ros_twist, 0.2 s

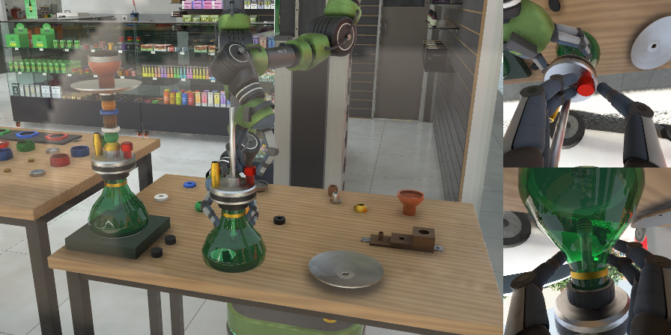R 631 -38 801, 76 45 -46, -51 86 0, 60, tips 0 -38 145, 12 45 146, -12 35 146. L 614 0 923, 19 -3 -98, 21 98 1, 29, tips 0 24 145, 12 -23 147, -12 -22 146. Base. Camera 1652 321 1277, -91 -28 -31, -29 96 0

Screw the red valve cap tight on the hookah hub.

right_twist: {linear: {x: 0.000, y: 0.000, z: 0.000}, angular: {x: 0.00, y: 0.00, z: 0.00}}
right_gripper: {position: 0.046}
right_thumb: {thumb_x: 0.000, thumb_y: 0.000, thumb_z: 0.000}
right_index: {index_x: 0.000, index_y: 0.000, index_z: 0.000}
right_middle: {middle_x: 0.000, middle_y: 0.000, middle_z: 0.000}
left_twist: {linear: {x: 0.001, y: 0.000, z: 0.002}, angular: {x: 0.00, y: 0.00, z: 0.00}}
left_gripper: {position: 0.029}
left_thumb: {thumb_x: 0.000, thumb_y: 0.000, thumb_z: 0.000}
left_index: {index_x: 0.000, index_y: 0.000, index_z: 0.000}
left_middle: {middle_x: 0.000, middle_y: 0.000, middle_z: 0.000}
cmd_vel: {linear: {x: 0.000, y: 0.000}, angular: {z: 0.00}}
